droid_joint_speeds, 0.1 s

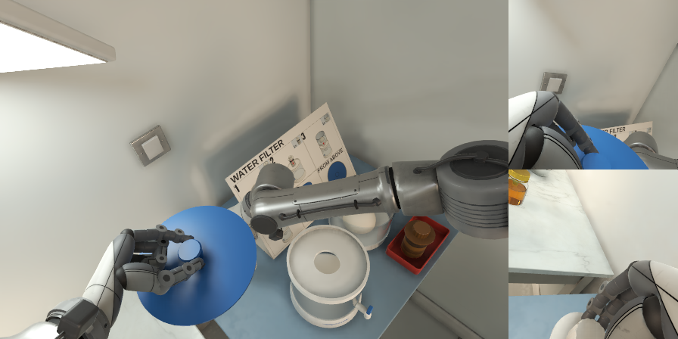R joints 67 26 -82 60 89 -33 -16, 773 -45 187, 1 -1 -100, 54 84 0, 31, tips 15 26 134, 26 74 136, 7 73 135, -11 47 60. L joints 53 58 -47 101 -97 35 -120, 639 60 491, -7 -81 -59, -100 8 0, 14, tips 15 -29 133, 16 -72 135, 7 -49 68, -11 -46 60. Torso joints 873. Base. Camera 379 54 889, 61 -28 -74, -55 -83 -14

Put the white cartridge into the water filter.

[0.14, 0.08, 0.41, -0.05, 0.51, -0.71, -0.99, 0.85, 0.000, 0.000, 0.000, 0.000, 0.000, 0.000, 0.000, 0.000, 0.000, 0.000, 0.000, 0.000, 0.00, 0.00, 0.00, 0.00, 0.01, 0.00, -0.01, 0.99, 0.000, 0.000, 0.000, 0.000, 0.000, 0.000, 0.000, 0.000, 0.000, 0.000, 0.000, 0.000, 0.000, 0.000, 0.000, 0.00]
